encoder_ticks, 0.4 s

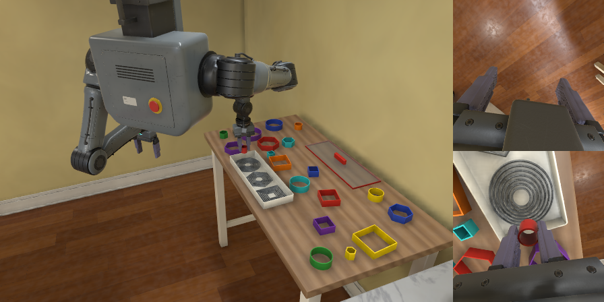R joints 75 9 -110 71 -64 -7 114, 490 -48 941, 1 -1 -100, -62 78 -1, 29. L joints -33 2 6 132 26 -101 -30, 231 317 971, 0 0 -100, 0 -100 0, 94. Torso joints 607. Base. Camera -775 -662 1753, 75 42 -51, 46 -88 -5
2904,2151,798,2854,1315,1964,3349,29,1671,2068,2115,3555,2349,902,1706,94,607,0,0,2048

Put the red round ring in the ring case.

2903,2221,780,2955,1337,1935,3294,26,1671,2069,2115,3555,2349,902,1706,94,607,0,0,2048
